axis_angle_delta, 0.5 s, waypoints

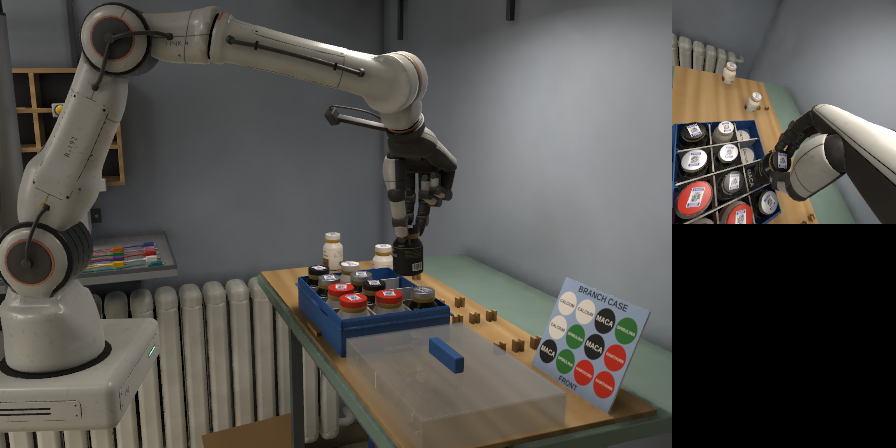R 659 124 197, 0 0 -100, 47 88 0, 34, tips 21 37 177, 34 93 178, 9 92 177, -15 61 79, -31 59 72. Base. Camera 492 -1003 446, 3 98 -21, 100 -3 -1

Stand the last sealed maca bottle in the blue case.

position: 0.2 0.2 -4.4; rotation: 0.21 0.98 0.02 1.9; gripper: 1.9; thumb: 0.2 1.9 -0.5; index: -0.2 -1.1 -0.3; middle: 0.0 -0.8 -0.3; ring: 0.0 0.1 0.0; little: 0.1 0.0 0.0
base: 0.0 0.0 0.0
